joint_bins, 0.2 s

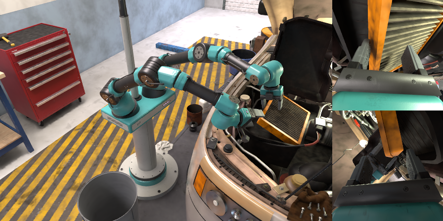R joints -7 51 62 64 41 12, 832 -31 1062, 50 81 -30, -46 -5 -89, 70. L joints -16 62 39 -25 74 116, 855 120 1059, 22 3 -97, 97 10 22, 65. Camera 1102 -977 1802, -53 61 -60, 78 63 -4

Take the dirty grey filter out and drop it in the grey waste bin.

128 129 127 128 128 129 190 128 136 107 130 142 122 173
